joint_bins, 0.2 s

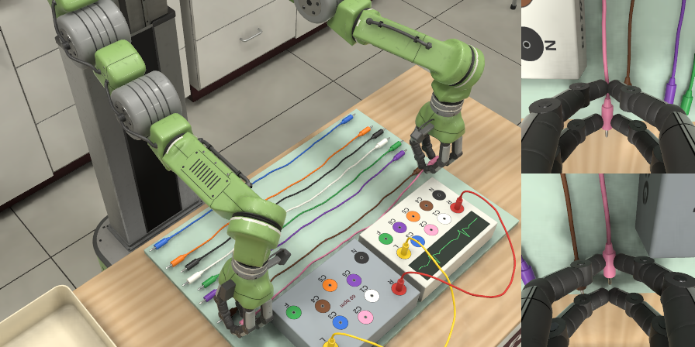R joints 3 40 17 34 27 -112 33, 658 -271 31, -1 -17 -99, 100 -1 0, 6, tips 18 -9 147, 18 13 147, -18 6 146, -18 -6 145. L joints 6 36 35 22 39 -115 32, 658 252 69, 0 -2 -100, -100 1 0, 0, tips 18 6 148, 18 -8 148, -18 -12 146, -18 10 147. Torso joints 787. Base. Camera 1128 -628 1082, -50 44 -75, 67 75 -1

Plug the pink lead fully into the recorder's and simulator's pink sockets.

130 133 124 125 126 131 125 0 128 128 128 128 128 128 128 128 128 128 128 128 125 126 137 126 132 120 135 0 128 128 128 128 128 128 128 128 128 128 128 128 128 128 128 128
